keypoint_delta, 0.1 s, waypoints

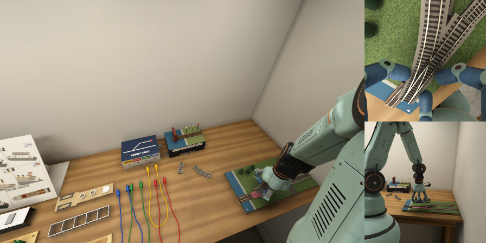R 359 623 248, 2 100 3, 45 1 -90, 32, tips 0 -28 133, 18 12 132, -18 12 132. Base. Camera 682, 0 68 73, 100 0 0

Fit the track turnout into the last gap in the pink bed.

R501516496506502481485500505t500506497i500496499m500496499 B500500500
